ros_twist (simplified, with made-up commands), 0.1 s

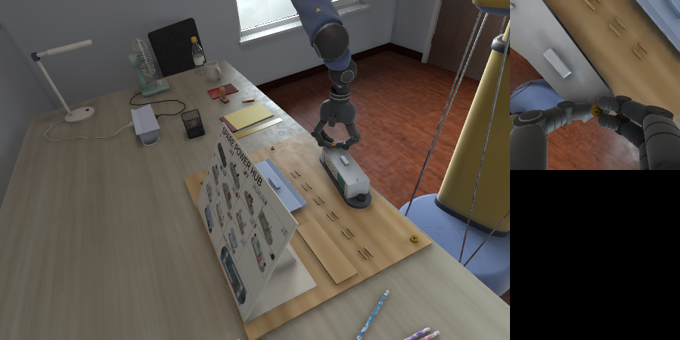R 538 -330 80, 2 -4 -100, 38 -92 5, 9, tips 0 -17 158, 15 13 159, -15 16 160. Camera 1191 188 707, -41 -64 -65, -77 62 -13

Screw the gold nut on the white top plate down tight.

twist: {linear: {x: 0.005, y: 0.001, z: 0.004}, angular: {x: 0.01, y: 0.00, z: -1.76}}
gripper: {position: 0.004}
thumb: {thumb_x: 0.000, thumb_y: 0.019, thumb_z: -0.005}
index: {index_x: 0.000, index_y: 0.000, index_z: 0.000}
middle: {middle_x: 0.000, middle_y: 0.000, middle_z: 0.000}
